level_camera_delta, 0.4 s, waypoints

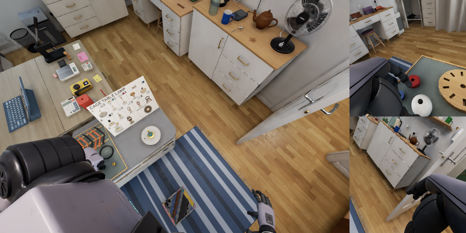R 428 850 -155, 6 97 23, 39 -23 89, 96, tips 15 -12 123, 26 106 124, 5 106 125, -16 106 122, -40 102 103. L -550 939 -19, -34 94 1, -7 -3 100, 33, tips 15 -14 124, 23 -80 126, 5 -43 74, -11 -40 66, -27 -38 59. Base. Head 44 67. Camera 1008, 0 92 39, 100 0 0

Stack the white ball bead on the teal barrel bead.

R500500500t500500500i500500500m500500500r500500500l500500500 L489535499500500500501t500500500i500500500m500500500r500500500l500500500 B500500500
